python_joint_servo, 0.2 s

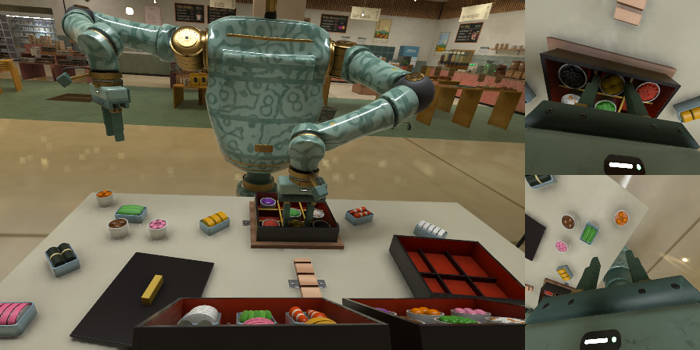R joints 42 102 -41 135 122 -96 -66, 293 -401 213, 1 0 -100, -74 -68 0, 46. L joints 87 21 -109 96 103 -82 102, 435 70 46, 0 0 -100, 0 -100 0, 44. Torso joints 358. Base. Camera 1019 -78 447, -90 8 -42, 6 100 7
right.servo_j([0.734, 1.776, -0.711, 2.364, 2.138, -1.678, -1.143])
right.gripper.move(0.046)
left.servo_j([1.524, 0.360, -1.906, 1.673, 1.789, -1.429, 1.785])
left.gripper.move(0.044)
torso.move(0.358)
base.move(0.000, 0.000, 0.000)

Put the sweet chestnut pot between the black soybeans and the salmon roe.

left.servo_j([1.523, 0.362, -1.906, 1.673, 1.787, -1.428, 1.783])
left.gripper.move(0.041)
